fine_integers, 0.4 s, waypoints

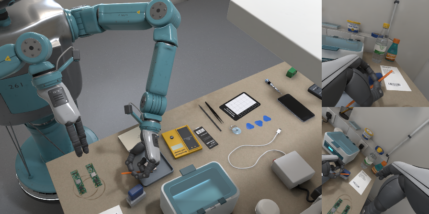R 565 51 253, 0 0 -100, 100 0 0, 96, tips 15 -12 123, 21 106 124, 4 106 125. L 638 158 73, 14 -80 -59, -99 -17 0, 0, tips 18 -38 106, 19 -53 108, 6 -45 63. Camera 1069 -4 846, -59 35 -73, 50 86 1
56492,5105,25346,-22216,-22209,10,9600,1501,-1199,12308,2123,10561,12426,403,10631,12534,63849,15757,7251,18114,-15296,9254,0,1843,-3786,10650,1930,-5265,10809,643,-4513,6302

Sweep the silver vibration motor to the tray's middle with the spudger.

56491,5105,25337,-22216,-22214,18,9600,1500,-1198,12308,2123,10560,12426,403,10630,12534,64249,15552,9035,18110,-15301,9239,0,1941,-5589,9542,2330,-3365,9109,640,-4512,6385
